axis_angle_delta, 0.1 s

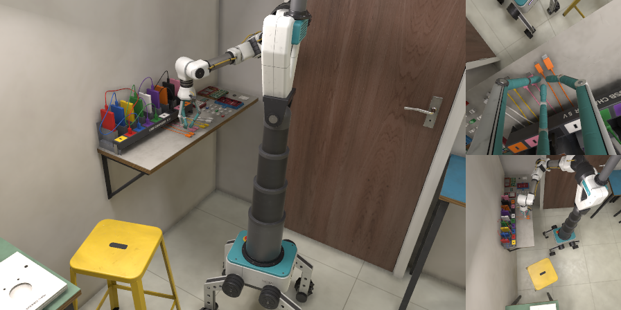R 475 -206 859, 0 0 -100, 95 32 0, 12, tips 0 -13 199, 10 6 200, -11 6 200. Base. Camera -278 1327 1737, 27 -81 -52, -94 -34 4

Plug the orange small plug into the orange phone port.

position: 0.1 0.0 -2.1; rotation: 0.40 -0.92 0.00 0.4; gripper: 1.2; thumb: 0.0 0.0 0.0; index: 0.0 0.0 0.0; middle: 0.0 0.0 0.0
base: 0.0 0.0 0.0
